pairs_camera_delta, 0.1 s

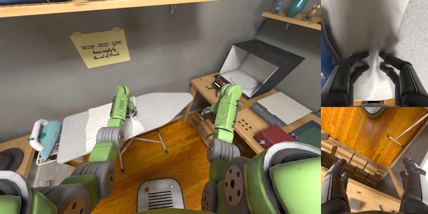R 357 82 742, 0 63 78, -82 -44 35, 126, tips 18 -74 147, 18 74 147, -18 74 147, -18 -74 147. L -243 61 877, 0 62 78, 94 -26 21, 22, tips 18 17 147, 18 -21 147, -18 -21 147, -18 21 147. Base. Camera 1618, 0 -62 -78

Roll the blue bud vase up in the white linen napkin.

R: position x=+0 y=+0 z=+0 | L: position x=-2 y=+2 z=+0 rotation rx=-0.1 ry=+0.1 rz=+0.1 grip=-10 thumb thumb_x=+0 thumb_y=-5 thumb_z=+0 index index_x=+0 index_y=+6 index_z=+0 middle middle_x=+0 middle_y=+5 middle_z=+0 ring ring_x=+0 ring_y=-5 ring_z=+0 | base forward=+0 left=+0 turn_left=+0.0
